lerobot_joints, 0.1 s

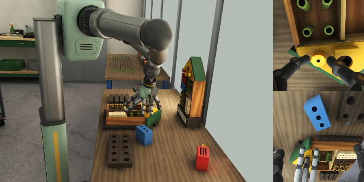R joints 92 79 -123 138 -51 -15 -28, 313 -250 182, 7 30 -95, -97 23 0, 126, tips 0 -75 145, 23 103 129, 0 74 147, -23 103 129. L joints 73 -4 -104 81 -73 -13 53, 410 -104 99, -3 -4 -100, 51 86 -5, 31, tips 0 25 145, 23 -99 133, 0 -24 146, -23 -100 131. Torso joints 902. Base. Camera -209 -1212 659, 41 85 -33, 90 -43 4
{"right_j1.pos": 91.9, "right_j2.pos": 79.3, "right_j3.pos": -122.9, "right_j4.pos": 138.3, "right_j5.pos": -50.7, "right_j6.pos": -14.8, "right_j7.pos": -28.1, "right_grip.pos": 100, "right_thumb_x.pos": 0.0, "right_thumb_y.pos": -75.4, "right_thumb_z.pos": 145.0, "right_index_x.pos": 23.0, "right_index_y.pos": 102.8, "right_index_z.pos": 128.9, "right_middle_x.pos": 0.0, "right_middle_y.pos": 74.3, "right_middle_z.pos": 146.5, "right_ring_x.pos": -23.0, "right_ring_y.pos": 102.7, "right_ring_z.pos": 129.0, "left_j1.pos": 72.6, "left_j2.pos": -3.9, "left_j3.pos": -103.6, "left_j4.pos": 80.5, "left_j5.pos": -72.5, "left_j6.pos": -13.5, "left_j7.pos": 53.2, "left_grip.pos": 24, "left_thumb_x.pos": 0.0, "left_thumb_y.pos": 24.6, "left_thumb_z.pos": 144.8, "left_index_x.pos": 23.0, "left_index_y.pos": -98.6, "left_index_z.pos": 132.7, "left_middle_x.pos": 0.0, "left_middle_y.pos": -23.6, "left_middle_z.pos": 146.3, "left_ring_x.pos": -23.0, "left_ring_y.pos": -100.2, "left_ring_z.pos": 131.4, "t1.pos": 902.2, "forward.pos": 0.0, "left.pos": 0.0, "turn_left.pos": 0.0}

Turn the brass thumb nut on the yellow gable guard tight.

{"right_j1.pos": 91.9, "right_j2.pos": 79.3, "right_j3.pos": -122.9, "right_j4.pos": 138.3, "right_j5.pos": -50.7, "right_j6.pos": -14.8, "right_j7.pos": -28.1, "right_grip.pos": 100, "right_thumb_x.pos": 0.0, "right_thumb_y.pos": -75.3, "right_thumb_z.pos": 145.1, "right_index_x.pos": 23.0, "right_index_y.pos": 102.8, "right_index_z.pos": 128.9, "right_middle_x.pos": 0.0, "right_middle_y.pos": 74.2, "right_middle_z.pos": 146.6, "right_ring_x.pos": -23.0, "right_ring_y.pos": 102.9, "right_ring_z.pos": 129.4, "left_j1.pos": 72.6, "left_j2.pos": -3.9, "left_j3.pos": -103.6, "left_j4.pos": 80.7, "left_j5.pos": -72.6, "left_j6.pos": -13.5, "left_j7.pos": 53.1, "left_grip.pos": 23, "left_thumb_x.pos": 0.0, "left_thumb_y.pos": 22.6, "left_thumb_z.pos": 144.8, "left_index_x.pos": 23.0, "left_index_y.pos": -103.5, "left_index_z.pos": 128.0, "left_middle_x.pos": 0.0, "left_middle_y.pos": -22.9, "left_middle_z.pos": 146.2, "left_ring_x.pos": -23.0, "left_ring_y.pos": -102.7, "left_ring_z.pos": 128.9, "t1.pos": 902.2, "forward.pos": 0.0, "left.pos": 0.0, "turn_left.pos": 0.0}
